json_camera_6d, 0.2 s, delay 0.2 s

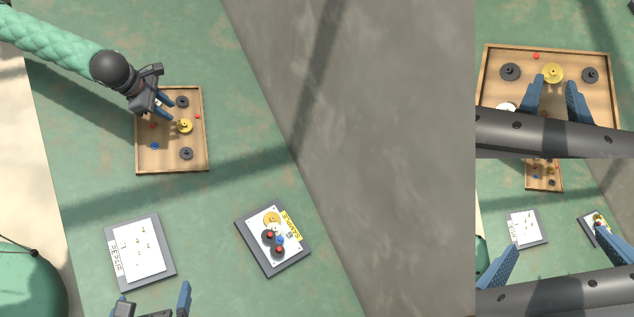R -146 242 780, 4 -36 93, 95 -27 -15, 110. L -186 -130 1207, 56 39 73, -5 90 -44, 32. Camera 1143, 15 -43 -89
{"right": {"position": [-0.146, 0.242, 0.780], "rotation": [-0.306, -0.892, -0.332, 0.951, -0.271, -0.149], "gripper": 0.110}, "left": {"position": [-0.186, -0.130, 1.207], "rotation": [0.828, -0.206, -0.521, -0.052, 0.897, -0.439], "gripper": 0.032}}

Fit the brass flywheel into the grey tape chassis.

{"right": {"position": [-0.146, 0.242, 0.780], "rotation": [-0.307, -0.892, -0.331, 0.951, -0.271, -0.150], "gripper": 0.110}, "left": {"position": [-0.154, -0.111, 1.246], "rotation": [0.829, -0.206, -0.520, -0.052, 0.897, -0.439], "gripper": 0.032}}
